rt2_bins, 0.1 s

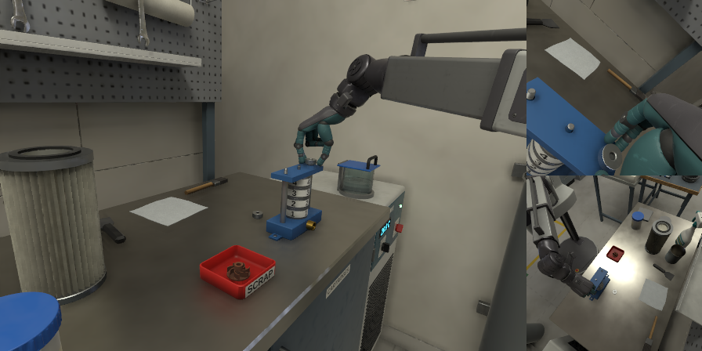R 736 -300 162, -1 0 -100, 99 13 -1, 30, tips 15 25 122, 24 70 123, 6 70 123, -9 31 78, -18 32 71. Base. Camera 330 340 319, 64 -72 -26, -74 -67 4

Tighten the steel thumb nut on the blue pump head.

0 128 128 128 128 128 163 192 128 130 128 128 126 128 128 126 128 128 128 128 128 128 128 128 128 128
